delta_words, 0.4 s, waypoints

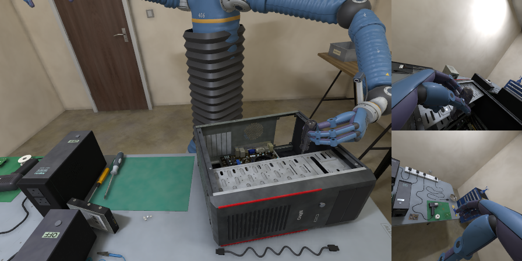R -558 -28 947, 0 100 1, -76 0 -65, 116, tips 15 -27 139, 23 111 142, 6 111 142, -11 112 137. L 297 358 493, -94 30 16, 18 5 98, 27, tips 14 -20 145, 23 -63 142, 6 -62 141, -10 -36 58. Camera 598, -5 55 83, 100 9 0

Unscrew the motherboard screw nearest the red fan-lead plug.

R away 2 tipaway 0 L right 3 up 2 cw 5 close 14t502478499i499512496m500511495r500500500
